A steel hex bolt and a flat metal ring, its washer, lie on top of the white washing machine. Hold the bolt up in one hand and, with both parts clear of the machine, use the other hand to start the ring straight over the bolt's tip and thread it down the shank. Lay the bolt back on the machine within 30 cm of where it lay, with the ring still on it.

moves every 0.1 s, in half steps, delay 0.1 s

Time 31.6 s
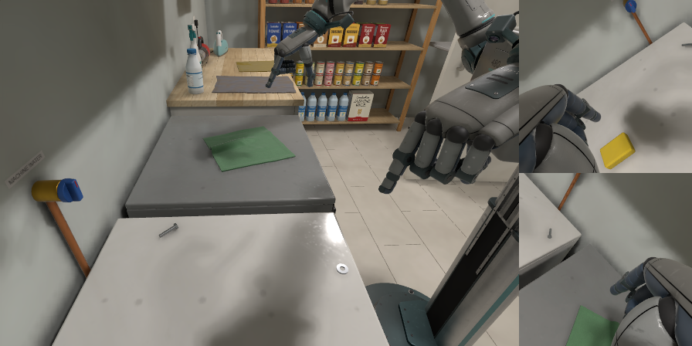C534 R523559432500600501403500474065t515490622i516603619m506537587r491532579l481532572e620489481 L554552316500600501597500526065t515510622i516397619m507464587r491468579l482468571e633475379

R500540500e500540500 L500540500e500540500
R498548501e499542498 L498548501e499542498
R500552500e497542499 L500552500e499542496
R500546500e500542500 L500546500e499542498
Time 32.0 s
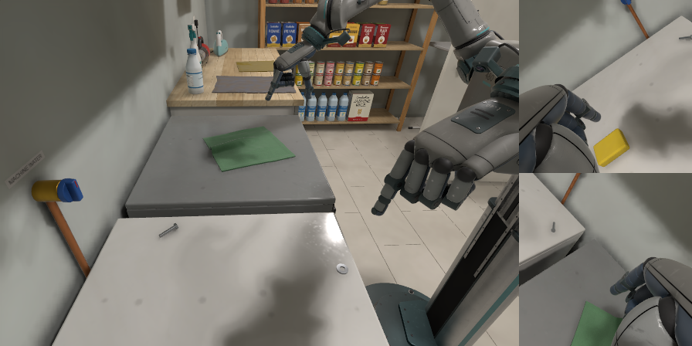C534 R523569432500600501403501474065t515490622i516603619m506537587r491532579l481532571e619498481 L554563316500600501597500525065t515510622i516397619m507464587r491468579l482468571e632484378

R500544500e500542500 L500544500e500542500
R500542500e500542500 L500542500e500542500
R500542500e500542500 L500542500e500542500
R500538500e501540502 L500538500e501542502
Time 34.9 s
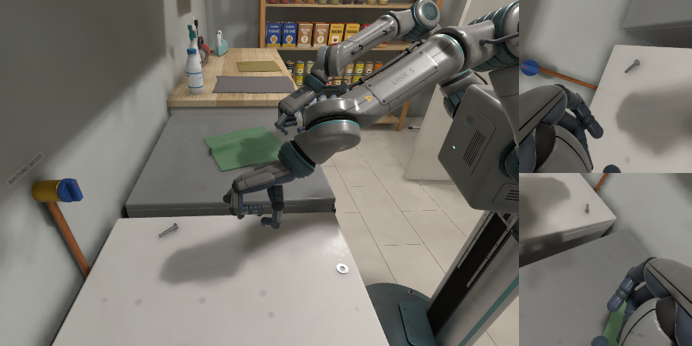C534 R529596434500600500408500460011t517526604i518568606m507537587r491532579l481532571e622526490 L497596344485592464595503468009t517473604i518433603m506464585r491469577l482468569e600525378

R508506504500492500500t500500499i500497499r500500499 L405526549483530512500e445550488
R510506505500492500500t500504498i501493497m500499497r500499496l501500497 L404526547482528515500e445556483
R510506505500492500500t500501500i500498499m499500500r500500499l501500500 L406528546484528514500i500499500e444564480
R510506503500492500500i499502501m500500501 L407532548484530514500
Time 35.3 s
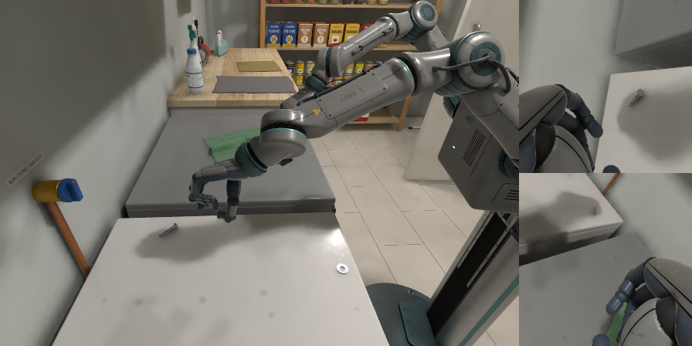C534 R530597435500600500411500455005t517529603i518563604m507536585r491531577l482532569e622527493 L475602354470585458586505449015t517477604i517428605m506464587r491469578l481468571e588538375

R507504502500494500500i499504501 L412538544485528516500
R507504502499494498500 L424544536488526515500
R507504502500494500500i500501500 L447540525491520512500
R505502502500496500500 L471532513493514511500
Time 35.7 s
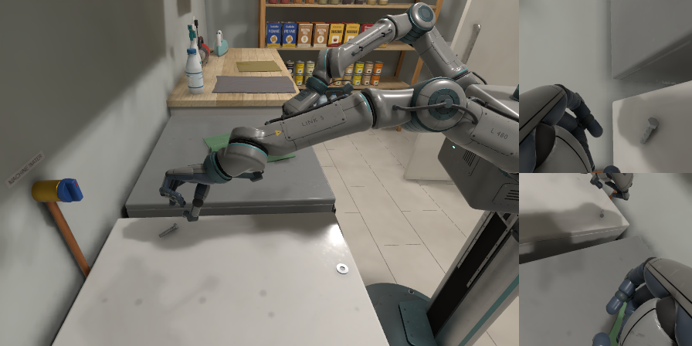C534 R532598435500600500413500450008t517529604i518566605m507536587r491532578l482532570e623528495 L457610363454578457573506432015t517477604i517428605m506464587r491469578l481468571e579555370

L487516505
hold
hold
hold
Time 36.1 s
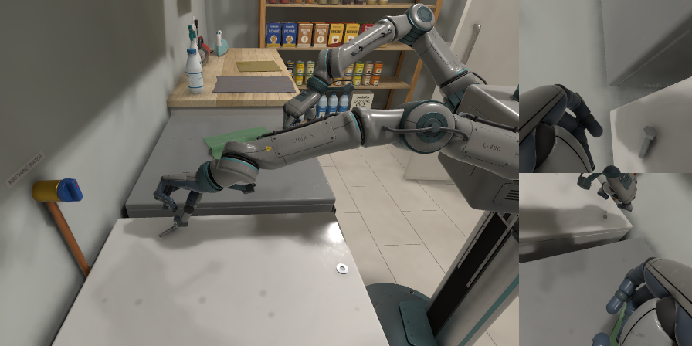C534 R533598435500600500414500449008t517529604i518567605m507536587r491532578l482532570e623529496 L455613364450575457570507429015t517477604i517428605m506464587r491469578l481468571e578558368

L494512502
L489524504
L486536503
L488538502500502500500
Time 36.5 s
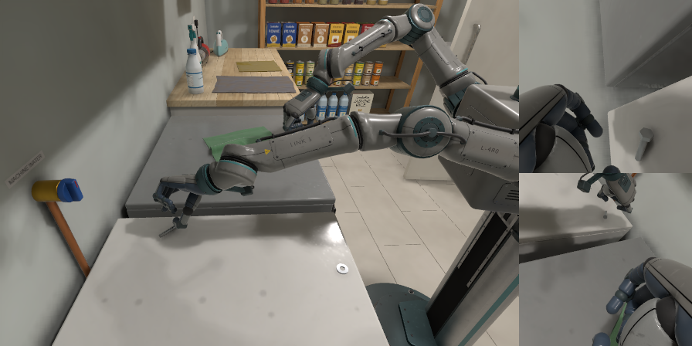C534 R533598435500600500414500449008t517529604i518567605m507536587r491532578l482532570e623529496 L453617364450575457570507429015t517477604i517428605m506464587r491469578l481468571e576564368

L492538501
R502500499 L496534501
L498526501
L498518501
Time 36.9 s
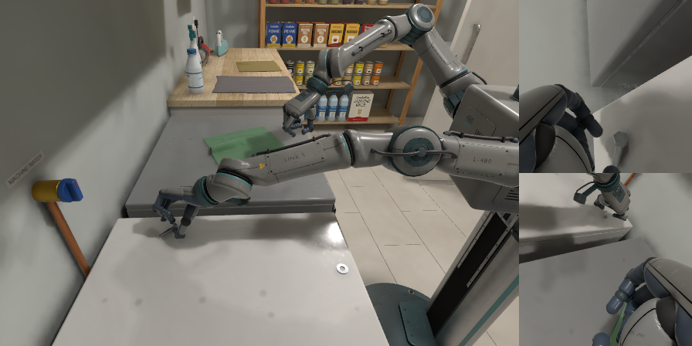C534 R533598435500600500414500449008t517529604i518567605m507536587r491532578l482532570e623529496 L452625364449575458570507429015t517477604i517428605m506464587r491469578l481468571e575570366

L500510500
hold
hold
hold
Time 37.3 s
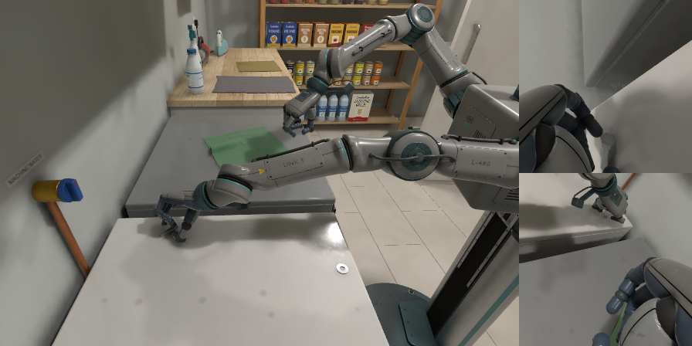C534 R533598435500600500414500449008t517529604i518567605m507536587r491532578l482532570e623529496 L452626364449575458570507429015t516477604i517428605m506464587r491469578l481468571e575571366

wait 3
L500502500t501501500
Lt501495500i500505500
hold
hold
Li501505500
Lt501498500i501505500
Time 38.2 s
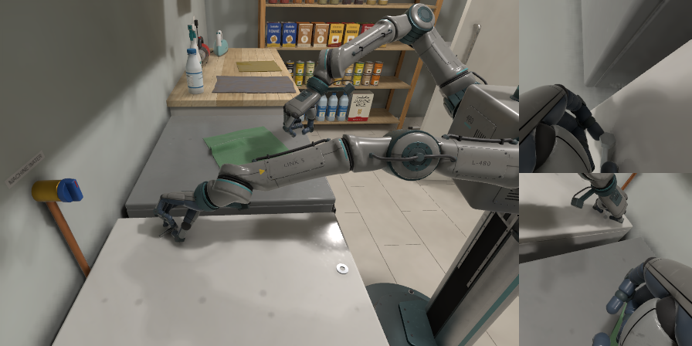C534 R533598435500600500414500449008t517529604i518567605m507536587r491532578l482532570e623529496 L452626364449575458570507429008t517472604i518433605m506464587r491469578l481468571e575571366

Lt501498500i501505499
Lt501497500i501505499
Lt501497500i501505499
Lt500496500i500505499
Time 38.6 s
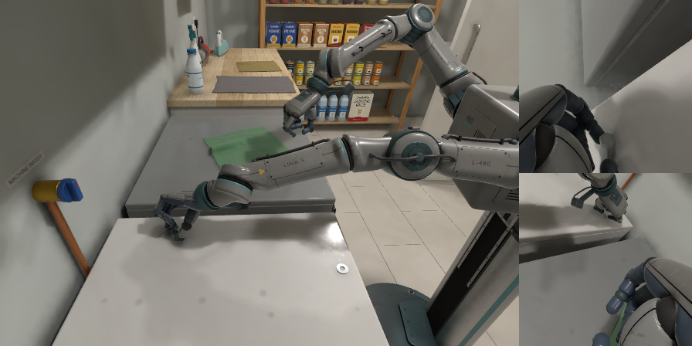C534 R533598435500600500414500449008t517529604i518567605m507536587r491532578l482532570e623529496 L452626364449575458570507428002t517469604i519440604m506464587r491469578l481468571e575571366

Lt500496500i500505499
Lt500496500i500505499
Lt501496500i501505499
Lt501496500
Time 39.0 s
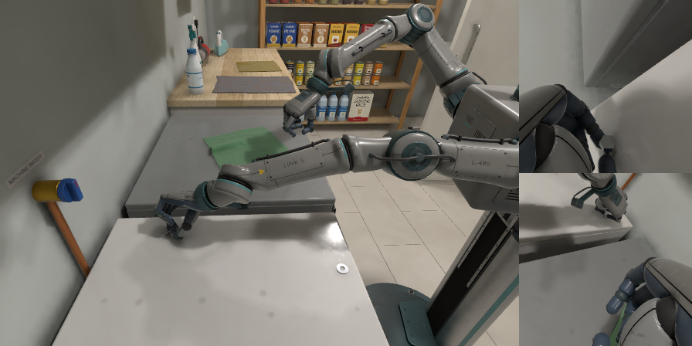C534 R533598435500600500414500449008t517529604i518567605m507536587r491532578l482532570e623529496 L452626364449575458570507428000t517465604i519445604m506464587r491469578l481468571e575571366

Lt501499499i500502499m500500499r500500499l501500500
Lt501497497i501504497m500501496r500501496l501500497
Lm500502496l502501496
Lt500495498i501505497m500502496r500501496
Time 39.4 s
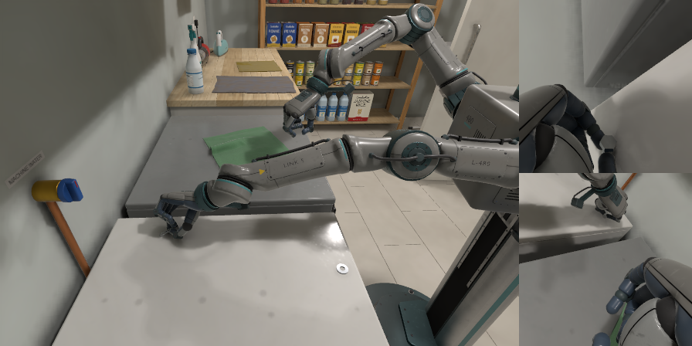C534 R533598435500600500414500449008t517529604i518567605m507536587r491532578l482532570e623529496 L452626364449575458570507429000t518464604i520446603m506465584r492469575l482468568e575571366

L500502500t500498499i500504498m500502496r500501496l502500496
Lm500502496r500501496l501501496
Lm500501496r500501496l501500497
Lr500501496l501500498
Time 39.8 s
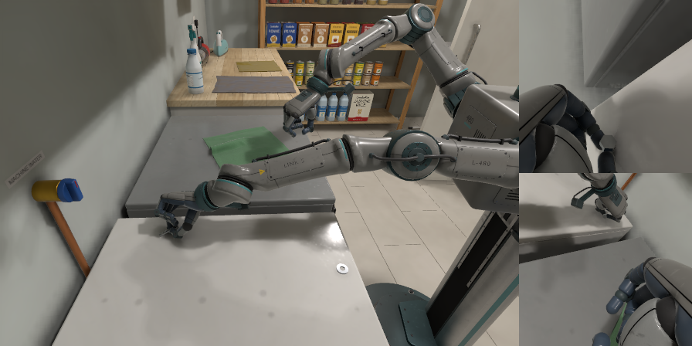C534 R533598435500600500414500449008t517529604i518567605m507536587r491532578l482532570e623529496 L452626364449575458570507429000t517463604i519445603m507467579r492471571l483469563e575571366

Lm500500498
Lt501497498i501505497m500500497r500500497l501500499e499498490
L499500498m500500497r500500497l501500498
Lt501496497i502506496m500501496r500500496l501500497e496496482
L499502498t500498498i501504497m500500496
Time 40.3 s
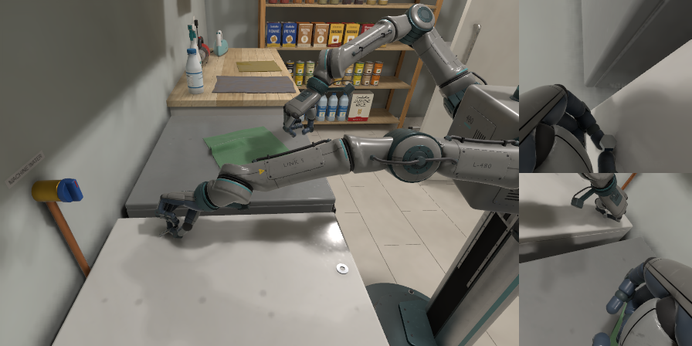C534 R533598435500600500414500449008t517529604i518567605m507536587r491532578l482532570e623529496 L452626364449575458569507428000t518463604i519445603m507467576r492471569l483469561e575570364

Lm500500498l500499500e496500482
Lt500499499i499504498m500499501l500500502
Li500505497r499499500e498500484
Li501504498l501500502
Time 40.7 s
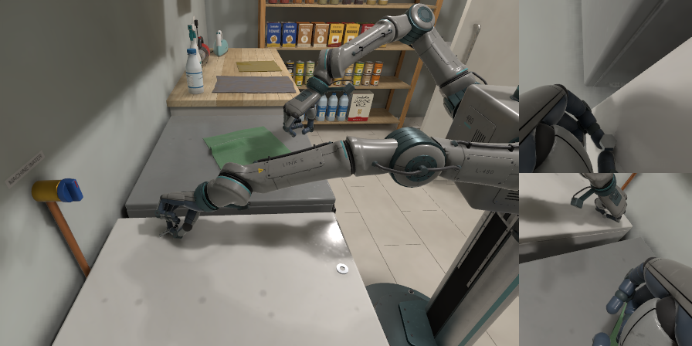C534 R533598435500600500414500449008t517529604i518567605m507536587r491532578l482532570e623529496 L452626364449575458569507428000t517463604i519445603m507467574r492471567l483469560e575570361

L499502498i501505497m500500501e498502484
L499502498i501504498m500500501l501500502e498504482
L499502496500498500500e500506483
Li501505498m500500501r500500499e497508486
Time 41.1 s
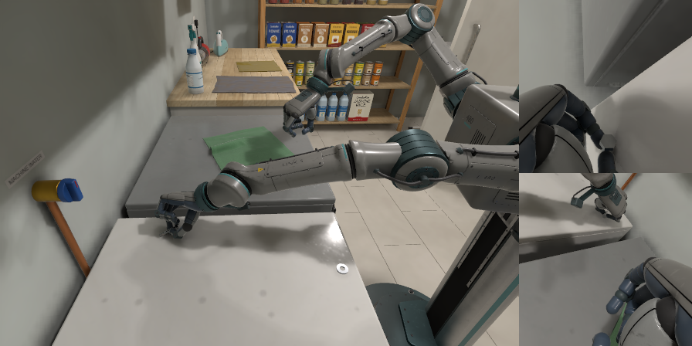C534 R533598435500600500414500449008t517529604i518567605m507536587r491532578l482532570e623529496 L452626365449575458569507428000t517463604i520445603m507467575r492470568l483469561e575570357

L499502498500500500500
Lt500498498e497508484
L499504498
Le502512482
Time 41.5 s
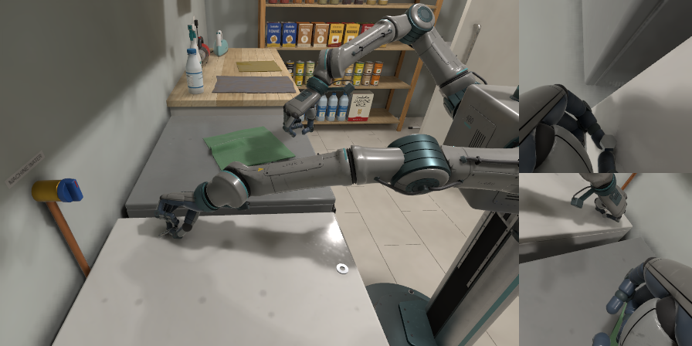C534 R533598435500600500414500449008t517529604i518567605m507536587r491532578l482532570e623529496 L452626365449575458570507429000t517463604i520445604m507467576r492470568l483470561e575572354

Li500505497m500500499l501499500
Lt501497498i501506496m500500498r500500497l501499499e499514485
L499500498t500496497i501507496m500500496r500500496l501500498
L499494496t501496497l501500498
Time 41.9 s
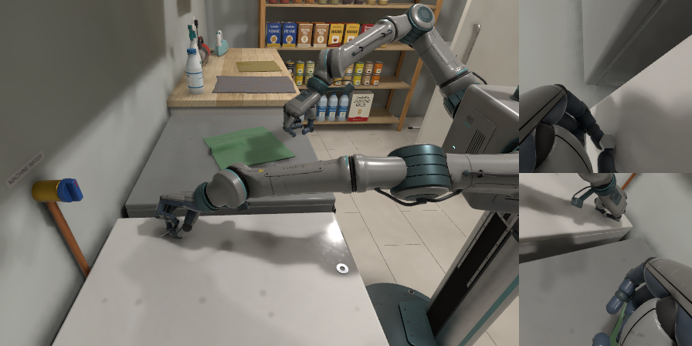C534 R533598435500600500414500449008t517529604i518567605m507536587r491532578l482532570e623528496 L452626365449575458570507429000t517463604i520445603m507467575r492470567l483469560e575574351

L508488499t500497498i501506497m500501497r500501496l501500498
L521484499i501505497e506450470
L535484502500492500500r499500498l501500500e514428480
L546488505502482499500t500496497i501506496
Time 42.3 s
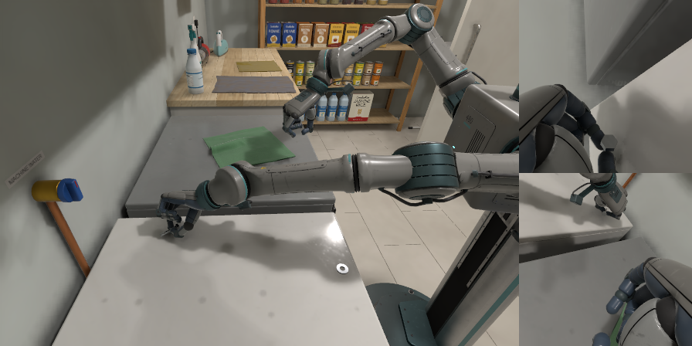C534 R533598435500600500414500449008t517529604i518567605m507536587r491532578l482532570e623529496 L455624364449575458570507429000t517463604i519446603m507468571r492471564l483469557e576564348

L550488503502474499500
L557488499502468499500t501495496i502507495m500500499
L566490496500462500500r500500498
L572490494500458500500l501500500e536438578
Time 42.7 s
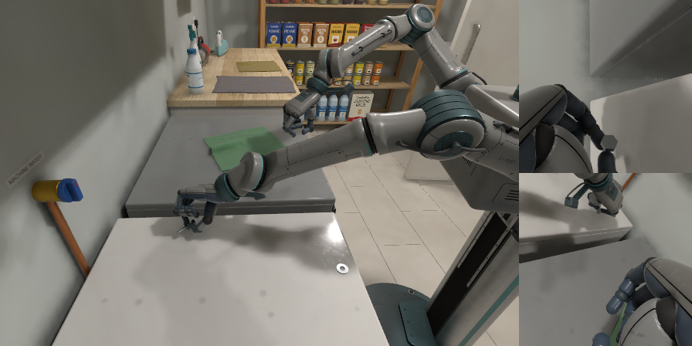C534 R533598435500600500414500449008t517529604i518567605m507536587r491532578l482532570e623529496 L467622364459576449583507445000t517462604i522446603m507468571r492471564l483469557e582544364

L579492495500454500500i498506496
L586496497500450500500
L589498498499450498500
L587500501501450497500
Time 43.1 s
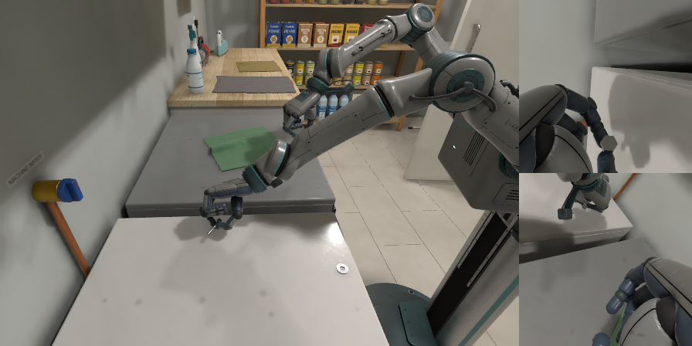C534 R533598435500600500414500449008t517529604i518567605m507536587r491532578l482532570e623528496 L485620361478575438597508476000t517462604i520446603m507468570r492471564l483469557e591535376

L587504499501450497500
L587508499499450498500e523486524
L589510498499450498500e515488507
L587512499501452497500e510492503
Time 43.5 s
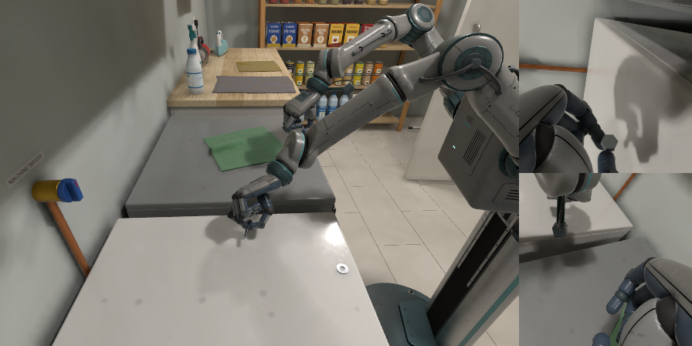C534 R533598435500600500414500449008t517529604i518567605m507536587r491532578l482532570e623529496 L505620360501575434599508512000t518462604i520446603m507468570r492471564l483469557e596531381

L580516497501454497500e504496499
L570520499501462497500e499500496
L547524502501480497500e495500491
L527524505e492502488
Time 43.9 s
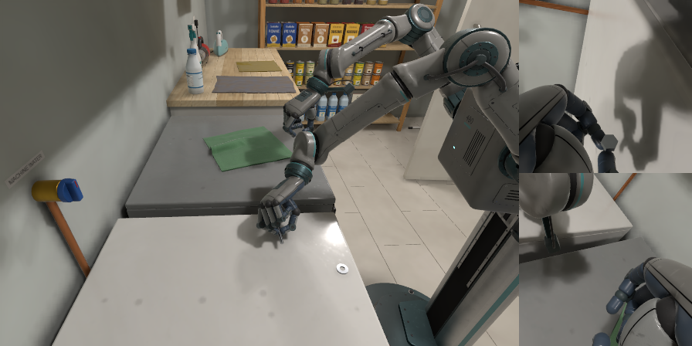C534 R533598435500600500414500449008t517529604i518567605m507536587r491532578l482532570e623529496 L521623358520576438591508540000t518462604i520446603m507468570r492471564l483469557e597529380

L512520504e491506493
L503514503t500497498i500504498r500500499
Lt500499500i500501500r500500499l501500500
Lt500502500i500498500r499500500l499500500
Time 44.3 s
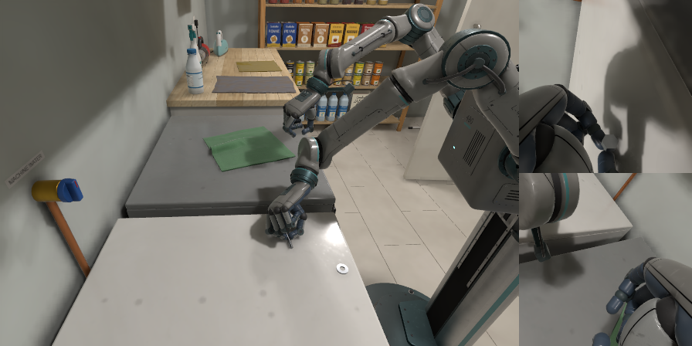C534 R533598435500600500414500449008t517529604i518567605m507536587r491532578l482532570e623529496 L523626359521576438591508541000t517462604i519446603m507468570r492471564l483469557e596530380

Lt501504500i500497501r499500500l500500501
Lt500508499i499491501m500500503r500500502l500500502
Lt500511500i498486502m500498509r500499505l501501505
Lt500512500i498490501r500499506l500499508
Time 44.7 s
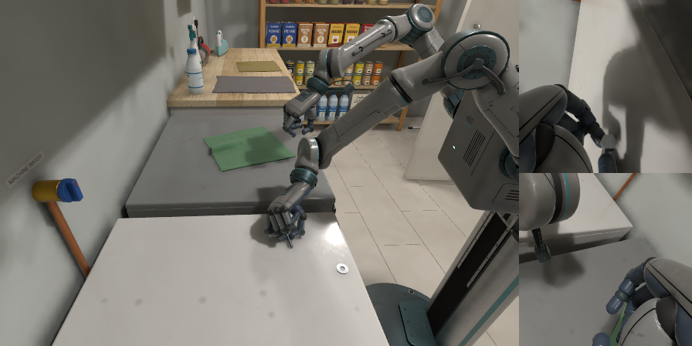C534 R533598435500600500414500449008t517529604i518567605m507536587r491532578l482532570e623529496 L523626359521576438591507541000t517467603i519439604m507468572r492471565l482470558e596530380

Lt500510500i499496500m500498509l500499505
Lt501507500m499498508r499499508l500498508
Li500501500m499498507r499499507
Lm500499503r500500505l500499505
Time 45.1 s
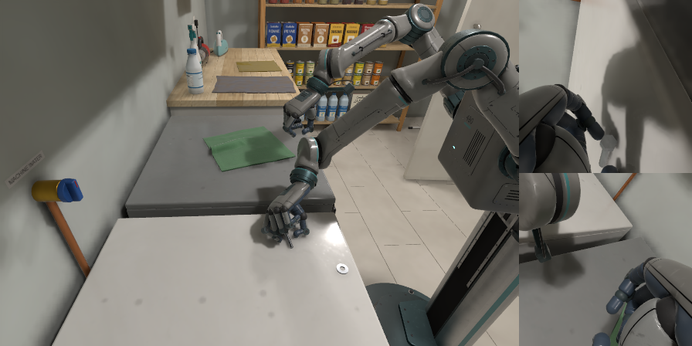C534 R533598435500600500414500449008t517529604i518567605m507536587r491532578l482532570e623529496 L523626359522576438591507541013t516477604i518432605m506465583r492470574l482469566e596530379

Lt502502499m500499502r500499502
Lt502501500m500499502r500499501l500499502
Le494502489
L502504499t502501500e483502459
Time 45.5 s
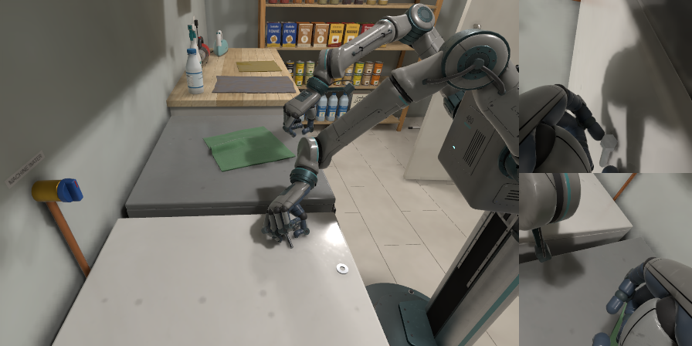C534 R533598435500600500414500449008t517529604i518567605m507536587r491532578l482532570e623529496 L523626359522576438591507541013t517477604i518432605m506464587r491469578l482468570e596530378

L502504499500498500500t502500500e474506433
Lt502500500e470512422
L499504498t502500500e470520422
Lt502499500e473528423
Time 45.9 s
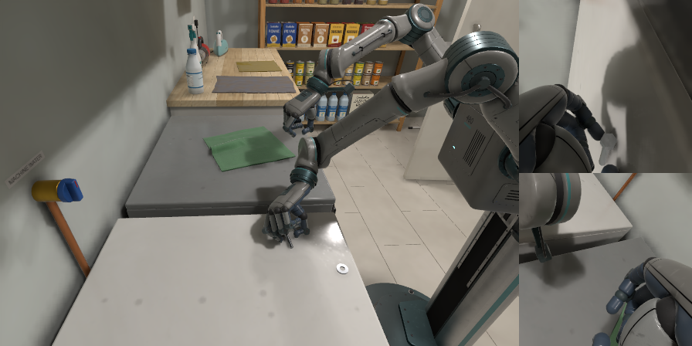C534 R533598435500600500414500449008t517529604i518567605m507536587r491532578l482532570e623529496 L524626359522576439591507541013t517476603i518432605m506464587r491469578l482467570e590532363

L499506498e473534425
Le475540430
Le478546433
Lt503500501e481554435
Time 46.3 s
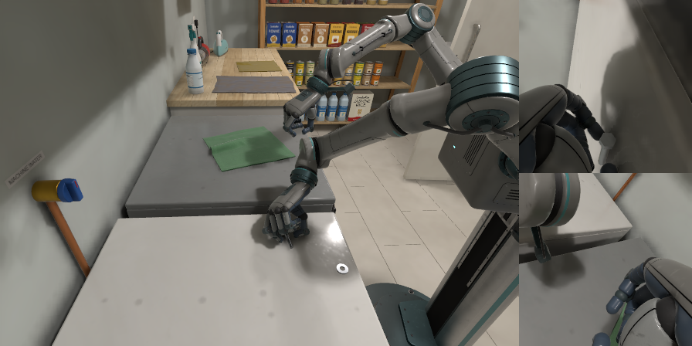C534 R533598435500600500414500449008t517529604i518567605m507536587r491532578l482532570e623529496 L524626359522576439591507541011t517475603i518432605m506464587r491469578l482467570e586540347

L499506496e483558440
Lt503500501e487554452
Re494520519 Lt503500502
Re487538534 L499506496
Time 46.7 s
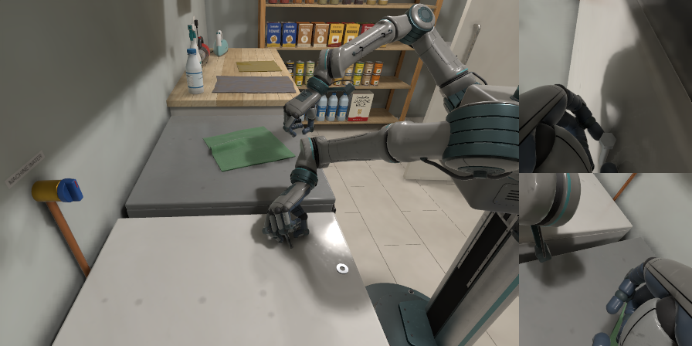C534 R533598435500600500414500449008t517529604i518567605m507536587r491532578l482532570e622530497 L523626359522576439591507541010t517474603i518432605m506464587r491469578l482467570e583549337

Re486546537 Le497508499
Re485550535 Lt503501502
Re484552533 Lt503501502
Re485552529
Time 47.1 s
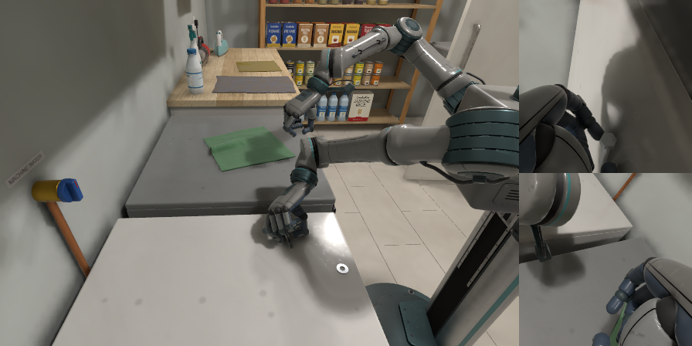C534 R533598435500600500414500449008t517529604i518567605m507536587r491532578l482532570e619541505 L523626359522576439591507541010t517473603i518432605m506464587r491469578l482467570e583550337

R498502501e485554524
Re486556520 Lt503502502
R497502499e484554514 L499506496t503504502i500499500
R495504485500502500500e483532500 L501498496
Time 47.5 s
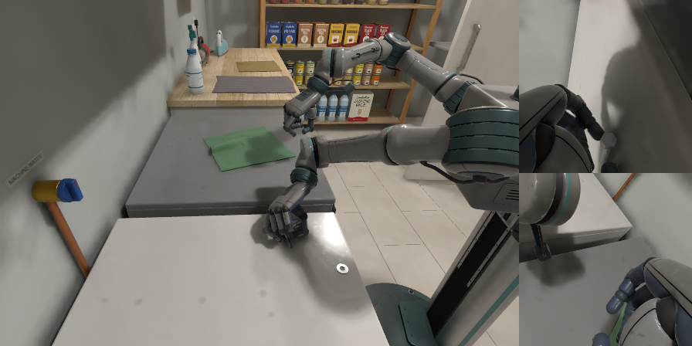C534 R533598435500600500414500449008t517529604i518567605m507536587r491532578l482532570e616553509 L523626359522576439591507541010t517474604i518432605m506464587r491469578l482467570e583550337

R493504469500504500500e481506483 L502488495
R492506441500504500500e473490465 L509472490507514502500t502503502
R490508419500506500500e462482446 L517456483519528506500t499500500
R487510405500510500500e457482433 L531454474527538505500t498497499
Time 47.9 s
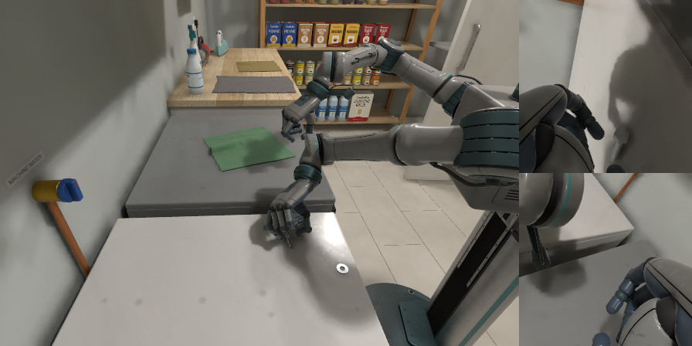C534 R531599424500600500412500452008t517529604i518567605m507536587r491532578l482532570e610552502 L525620358514580442595506532014t520477606i518431605m506464587r491469578l482467570e588548327

R487512397500510500500e458484424 L539460467529542504500
R485516397501510502500e460488417 L544468463530542502500
R486516401501510502500e465492413 L545476461532542499500t499499499
R487518403498510501500e470496411 L547484460531542497500
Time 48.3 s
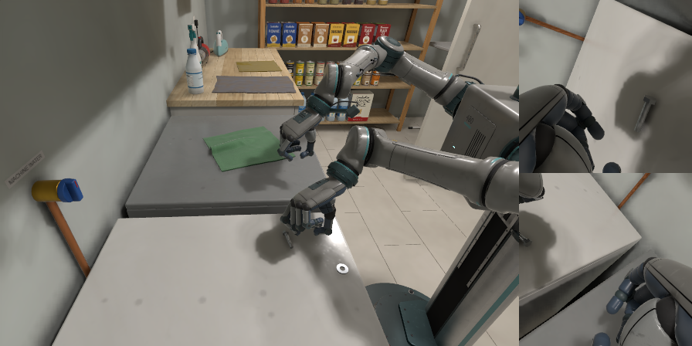C534 R528603402500600500409501459008t517529604i518567605m507536587r491532578l482532570e601549484 L534613351496592460600505501011t518474604i518431605m506464587r491469578l482467570e610559298

R486520401498510501500e473502406 L549490457531544493500
R485522399501510502500e477508400 L548498455531544491500
R484526402501510502500e483516400 L546504456530542489500
R485532410500510500500e489526402 L543512459528540488500
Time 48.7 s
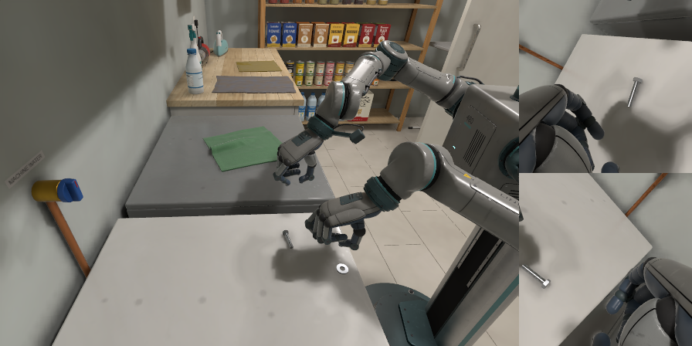C534 R525607380500600500406500466008t517529604i518567605m507536587r491532578l482532570e596551462 L544612343492598484595503470011t517474604i518431605m506464587r491469578l482467570e635585287

R487536422498508501500e491538416 L539518465525538487500
R491538444499506503500e494538441 L527522474519530489500
R493534469501504502500e500522464 L512520485514520491500
R496520489e500510483 L505512496506512494500
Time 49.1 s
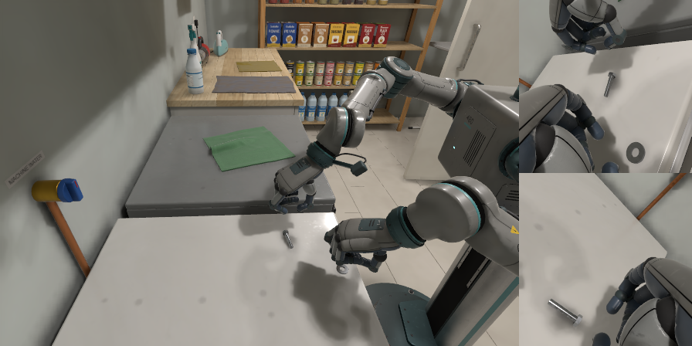C534 R523615367500600500404500471008t517529604i518567605m507536587r491532578l482532570e595558448 L550615338497600500586503449011t517474604i518431605m506464587r491469578l482467570e645596288

L502506499501504497500
hold
hold
R494510496 L496508508
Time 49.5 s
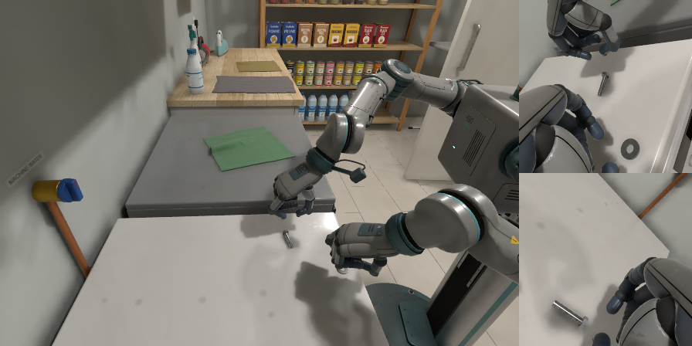C534 R523616367500600500404500471008t517529604i518567605m507536587r491532578l482532570e595559448 L550616338498600501585503448011t517474604i518431605m506464587r491469578l482467570e645596288

R490520491498498501500 L493516515
R488528489498496501500 L491524518
R489534493500496500500 L493530515
R494534494500496500500 L497532510
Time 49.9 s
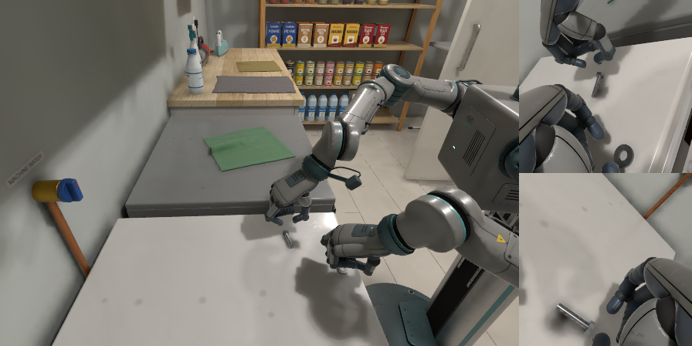C534 R521621365500600500405500469008t517529604i518567605m507536587r491532578l482532570e595563445 L548621341498600501585502448011t517474604i518431605m506464587r491469578l482467570e643595288

R497532497 L499532504
R499524498 L501524502
R500518500 L500516500
L500508500
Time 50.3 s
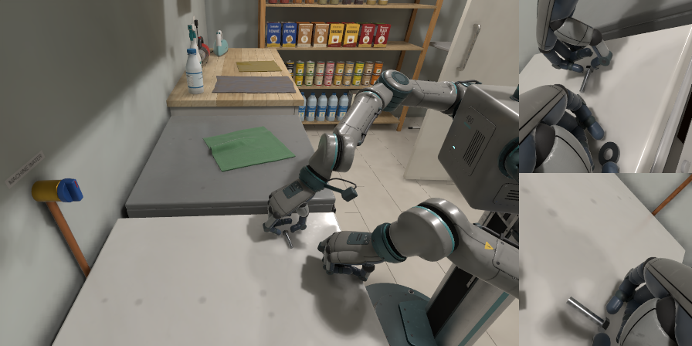C534 R521627364500600499405500468008t517529604i518567605m507536587r491532578l482532570e595565444 L548626342498600501585503448011t517474604i518432605m506464587r491469578l482467570e644596288

R500504500
hold
R500500500
Li499499501
R500500500
R500502500
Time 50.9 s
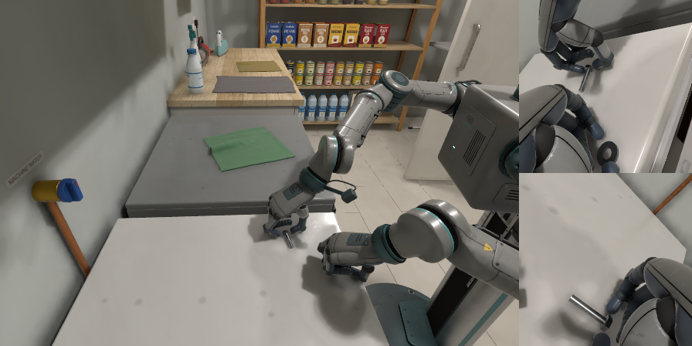C534 R521627365500600499405500468008t517529604i518567605m507536587r491532578l482532570e595565444 L548626342497600501585503448011t517474604i517432605m506464587r491469578l482467570e644596288

R500504500
R500504500t500505500i500495500 Lt500495500i500504500
hold
Ri501495499 Li500505500
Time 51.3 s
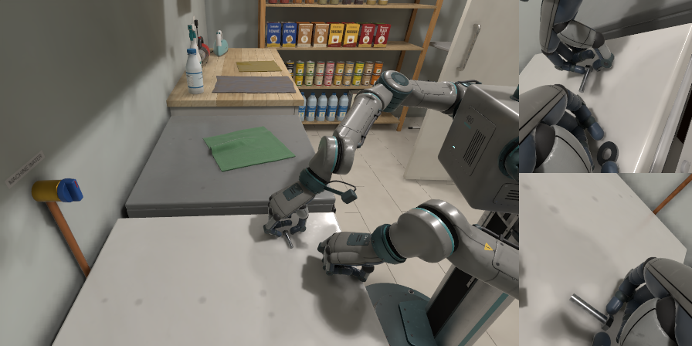C534 R521627365500600499405500468003t517532604i518563605m507536587r491532578l482532570e595565444 L548626342497600501585503448007t517471604i518434605m506464587r491469578l482467570e644596288

Rt500502500i501496499 Lt500498500i501505500
Lt500498500
R499502498t500498499i500499499 Lt500501499i500501499
Rt500501498i500497498m500499497r500499498l501500498 Lt500499498i500503498m500501497r500501497l501501499
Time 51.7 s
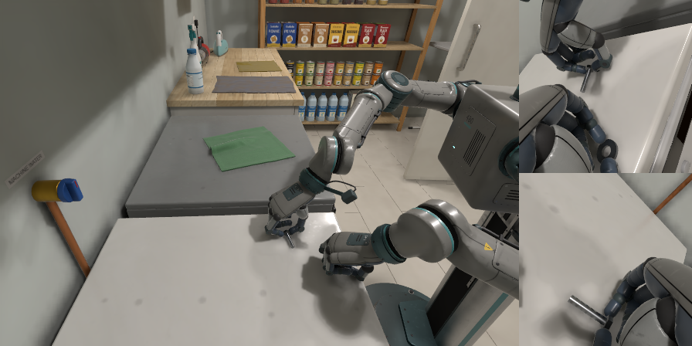C534 R521628364500600499405500468001t517532604i519561604m507536587r491532578l482532570e595565444 L548626342497600501585503448004t517470604i518437605m506464587r491469578l482467570e644596288

R500504500t501504497i501495497m500498496r500499496l501499496 Lt501497498i501504498m500502496r500501496l502501496
Rt501505498m500498496l502499496 Lt501495498i501506498m500502496r500501496
R498504501t501506498i501494498m500498496r500499496l502499496 Lt501494498i501506498m500502496r500501496l502501496
Rm500498496r500499496l502500496 Lt500494497i501507497m500502496r500501496l501501496
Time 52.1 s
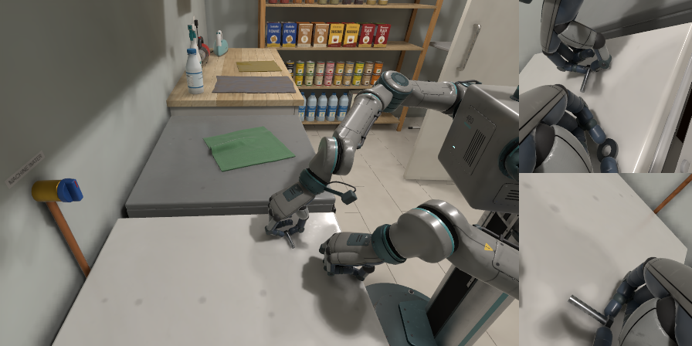C534 R521628365500600499405500468000t518534603i519559603m507534583r492531575l483531566e595566444 L548626342497600501585503448002t518469604i518438604m506466583r492470575l483469566e644596288

Rm500498496r500499496l501499496 Lm500502496r500501496
Rm500499496r500499496l501499496 Lm500501496r500501496l501500496
Rm500499496r500499496l501499496 Lm500501496r500501496l501500496
Rm500499496r500499496 Lm500501496r500501496
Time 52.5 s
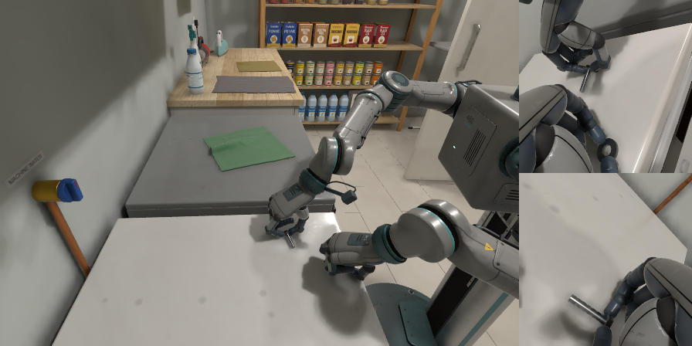C534 R521628364500600499405499468000t518535604i519560604m507532578r492529570l484530561e595565444 L548626342497600501585503448001t518469604i518437604m506467578r492471570l484469561e644596288

Rm500499496r500499496 Lm500501496r500501496l500500497
Rm500499496r500499496l500501499 Lm500501496r500500496
R498504501
R498498501m500500497r500500496l500501499 L497496499m500500497r500500497l500500499
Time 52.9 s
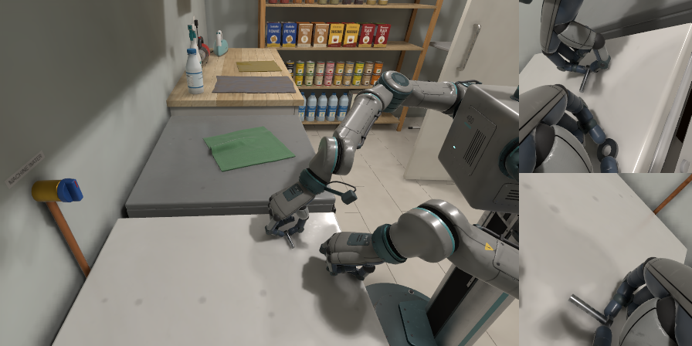C534 R521628364500600499405499468000t518535604i519560604m507531573r492528567l483530558e595565444 L548626342497600501585503448001t518469604i518437604m507469573r492471566l483469558e644596288

R500492500 L497490499
R500486500 L498480501502500499500
R500480500497500499500m500501498r500501497 L498468501504498499500m500499498r500499497
R499470503483498495500 L490450497518490496500
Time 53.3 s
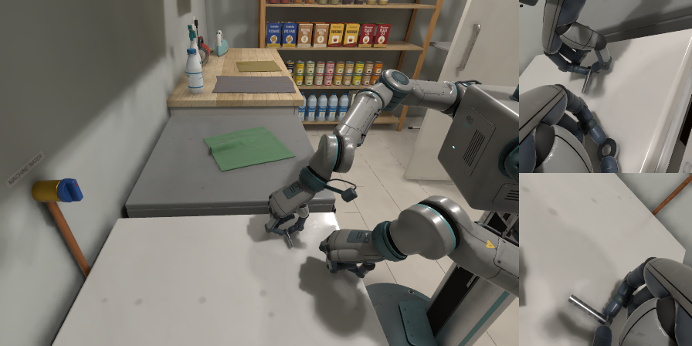C534 R521625364500600499405500468000t518535604i519560605m507532571r492529565l483531557e595564444 L548622342498600502586503449001t518468604i518437605m507468571r492472565l483469557e643595288

R496464506471498489500 L482436496532482495500
R494458506464498487500 L471426496541478496500
R495456504459498487500 L466424495544478497500
R492454503459498485500e491524548 L463426496545478501500t499496498i501507497
